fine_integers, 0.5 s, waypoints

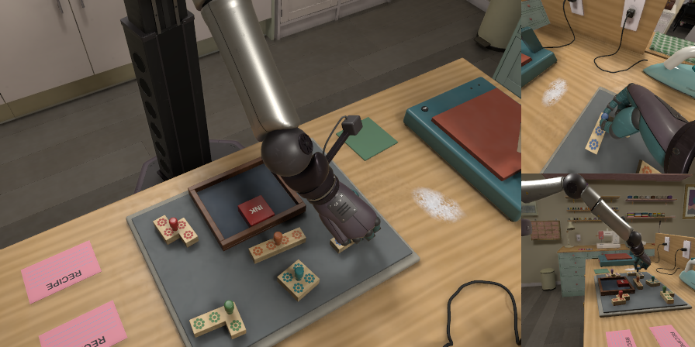R 729 -94 66, -9 49 -86, 99 -5 -13, 3, tips 15 33 124, 16 58 125, 6 44 71, -10 40 63, -21 39 57. Camera 968 -542 767, -49 42 -77, 65 76 0
72877,-9371,6592,-19617,-18103,-3840,347,1521,3263,12395,1577,5842,12517,618,4377,7086,-993,4007,6266,-2066,3911,5658

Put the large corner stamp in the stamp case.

72900,-9372,8766,-19616,-18101,-3840,0,1627,4102,12168,1688,5141,12304,625,4393,6557,-982,4119,5740,-2075,3988,5289
